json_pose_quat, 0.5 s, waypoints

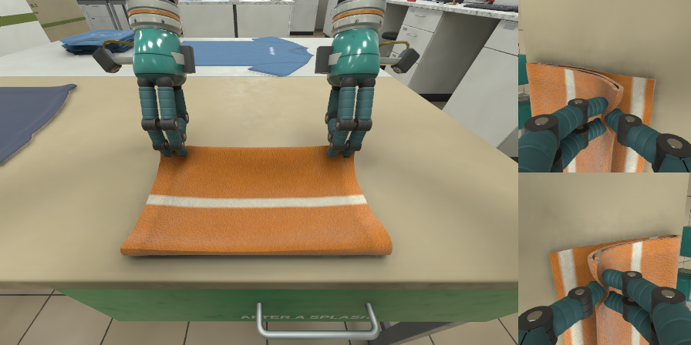R 447 -123 255, -38 0 -93, -93 -1 38, 0, tips 0 -8 145, 12 6 147, -12 6 147. L 448 129 256, -37 -1 -93, 93 1 -37, 0, tips 0 9 146, 12 -5 147, -12 -5 148. Base. Head 0 43. Camera 191 0 438, 73 0 -68, 0 -100 0
{"right": {"position": [0.447, -0.123, 0.255], "rotation": [0.134, 0.696, -0.691, -0.139], "gripper": 0.000, "thumb": [0.000, -0.008, 0.145], "index": [0.012, 0.006, 0.147], "middle": [-0.012, 0.006, 0.147]}, "left": {"position": [0.448, 0.129, 0.256], "rotation": [0.133, -0.692, -0.696, 0.137], "gripper": 0.000, "thumb": [0.000, 0.009, 0.146], "index": [0.012, -0.005, 0.147], "middle": [-0.012, -0.005, 0.148]}, "base": [0.000, 0.000, 0.000], "head": [-0.001, 0.749]}

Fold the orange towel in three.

{"right": {"position": [0.466, -0.123, 0.229], "rotation": [0.148, 0.693, -0.689, -0.150], "thumb": [0.000, 0.016, 0.131], "index": [0.012, -0.015, 0.136], "middle": [-0.012, -0.013, 0.137]}, "left": {"position": [0.467, 0.130, 0.230], "rotation": [0.148, -0.689, -0.695, 0.146], "thumb": [0.000, -0.016, 0.131], "index": [0.012, 0.014, 0.136], "middle": [-0.012, 0.017, 0.136]}}
